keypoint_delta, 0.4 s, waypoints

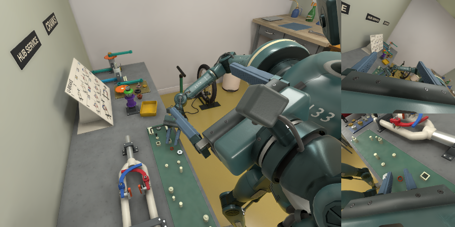R -29 646 575, -25 61 -75, -95 0 31, 31. L 50 161 243, -43 7 90, 82 -38 42, 110. Base. Camera 1518, -3 63 77, 100 5 0

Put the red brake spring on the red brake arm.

R500528499500500501500500500 L500500500 B500500500
